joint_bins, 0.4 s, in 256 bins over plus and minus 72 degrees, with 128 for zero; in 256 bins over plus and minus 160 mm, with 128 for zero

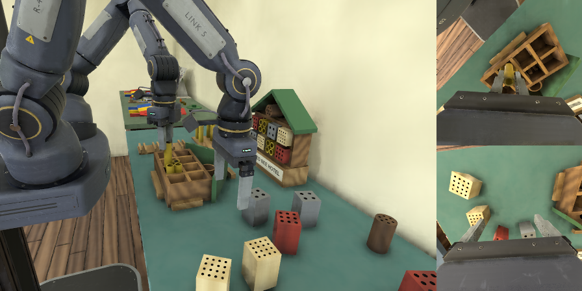R joints 5 25 -16 105 -17 46 -8, 423 -346 936, 0 0 -100, -1 100 0, 110. L joints -21 46 26 109 -43 52 32, 343 -41 932, 0 0 -100, 70 71 0, 23. Torso joints 541. Base. Camera 223 -758 1201, 36 87 -35, 93 -36 4

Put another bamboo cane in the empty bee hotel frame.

128 128 128 128 128 128 128 255 128 130 126 129 126 125 129 30 128 128 128 128
